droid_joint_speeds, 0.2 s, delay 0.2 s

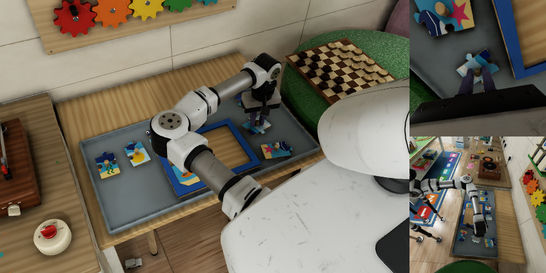R joints -17 90 92 100 89 88 117, 670 -283 750, -1 0 -100, 35 94 -1, 20. Torso joints 503. Base. Camera 94 321 1635, 53 -37 -76, -55 -83 2

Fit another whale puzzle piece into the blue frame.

[0.00, 0.03, -0.03, 0.00, -0.03, 0.03, 0.00, 1.00, 0.001, 0.000, 0.000, 0.00]
